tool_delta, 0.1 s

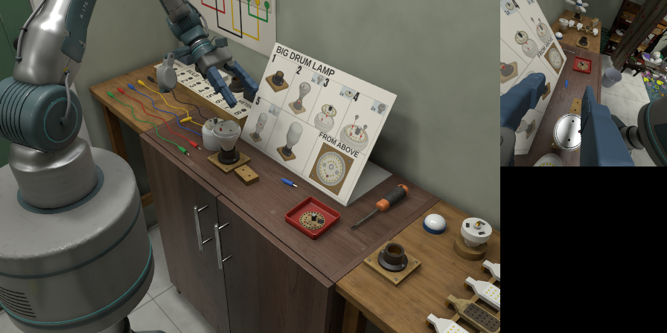R -66 646 1098, 50 59 -63, -78 0 -62, 62. Base. Camera 863, -2 62 79, 100 4 0

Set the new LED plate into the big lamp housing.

R444499471508500494500 B500500500
